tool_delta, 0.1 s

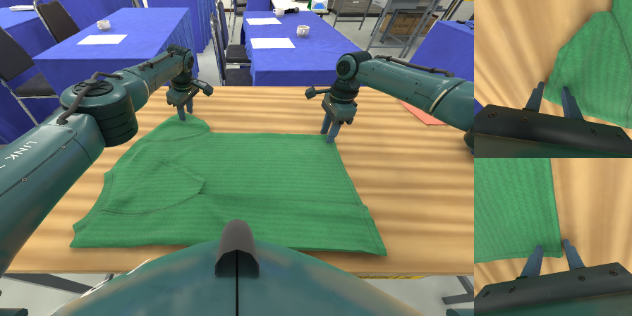R 290 405 465, 1 100 -9, -1 9 100, 40. L -186 407 585, -14 97 19, -46 10 -88, 34. Base. Head 0 48. Camera 1225, 0 74 67, 100 0 0

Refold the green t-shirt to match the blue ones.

R500500500 L500501503500500500496 B500500500
